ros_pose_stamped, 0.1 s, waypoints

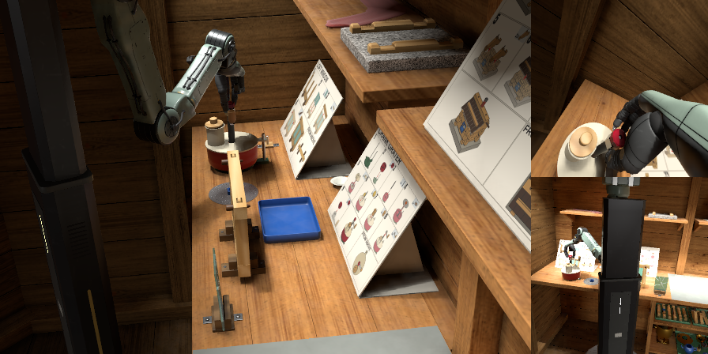R 487 320 221, 0 0 -100, 62 79 0, 46, tips 20 21 149, 31 85 150, 8 87 150, -14 49 80. Base. Camera -329 -1539 954, 40 80 -44, 88 -47 -4
pose: {position: {x: 0.4875, y: 0.3204, z: 0.2214}, orientation: {x: -0.327, y: -0.945, z: 0.000, w: 0.002}}
gripper: {position: 0.0455}
thumb: {thumb_x: 0.0196, thumb_y: 0.0214, thumb_z: 0.1487}
index: {index_x: 0.0310, index_y: 0.0853, index_z: 0.1500}
middle: {middle_x: 0.0078, middle_y: 0.0868, middle_z: 0.1500}
ring: {ring_x: -0.0136, ring_y: 0.0487, ring_z: 0.0797}
base: {forward: 0.0000, left: 0.0000, turn_left: 0.000}

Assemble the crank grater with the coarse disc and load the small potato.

pose: {position: {x: 0.4882, y: 0.3204, z: 0.2218}, orientation: {x: -0.328, y: -0.945, z: -0.001, w: 0.002}}
gripper: {position: 0.0406}
thumb: {thumb_x: 0.0196, thumb_y: 0.0248, thumb_z: 0.1486}
index: {index_x: 0.0310, index_y: 0.0842, index_z: 0.1500}
middle: {middle_x: 0.0078, middle_y: 0.0839, middle_z: 0.1496}
ring: {ring_x: -0.0136, ring_y: 0.0477, ring_z: 0.0798}
base: {forward: -0.0001, left: 0.0000, turn_left: 0.000}
